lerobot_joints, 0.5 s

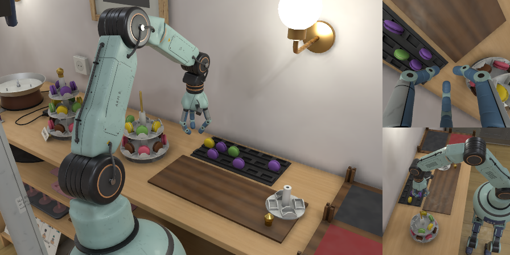R joints 85 29 97 13 53 -108, 44 -516 984, 3 0 -100, 96 27 3, 31, tips 0 -24 147, 20 12 147, -20 12 147. Torso joints 263. Base. Camera -681 469 1656, 53 -70 -48, -80 -59 -1
{"j1.pos": 85.0, "j2.pos": 29.0, "j3.pos": 97.0, "j4.pos": 12.8, "j5.pos": 53.5, "j6.pos": -108.5, "grip.pos": 22, "thumb_x.pos": 0.0, "thumb_y.pos": -23.7, "thumb_z.pos": 146.9, "index_x.pos": 20.2, "index_y.pos": 12.0, "index_z.pos": 146.6, "middle_x.pos": -20.2, "middle_y.pos": 12.3, "middle_z.pos": 146.9, "t1.pos": 262.8, "forward.pos": 0.0, "left.pos": 0.0, "turn_left.pos": 0.0}

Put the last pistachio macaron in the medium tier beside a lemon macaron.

{"j1.pos": 91.7, "j2.pos": 38.9, "j3.pos": 86.9, "j4.pos": 14.6, "j5.pos": 56.1, "j6.pos": -94.9, "grip.pos": 22, "thumb_x.pos": 0.0, "thumb_y.pos": -23.8, "thumb_z.pos": 146.9, "index_x.pos": 20.6, "index_y.pos": 12.0, "index_z.pos": 146.6, "middle_x.pos": -20.3, "middle_y.pos": 12.3, "middle_z.pos": 146.9, "t1.pos": 262.8, "forward.pos": 0.0, "left.pos": 0.0, "turn_left.pos": 0.0}
